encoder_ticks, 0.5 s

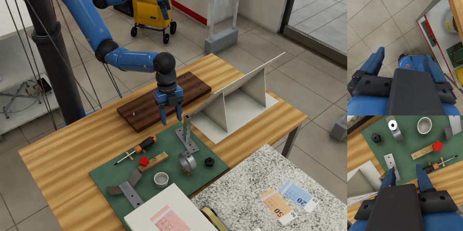R joints 43 29 84 -7 -100 26, 476 -621 204, 8 -24 -97, -94 -33 0, 50. L joints 0 3 118 0 -105 -7, 486 216 182, 26 0 -97, -12 -99 -3, 94. Torso joints 817. Base. Camera 455 -1441 1073, 2 69 -72, 100 -4 -1
2538,2378,3003,1969,914,2341,50,2049,2079,3386,2049,848,1969,94,817,0,0,2048

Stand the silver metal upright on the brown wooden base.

2539,2376,3006,1971,913,2339,50,2048,2078,3389,2048,847,1969,94,817,6,3,2108
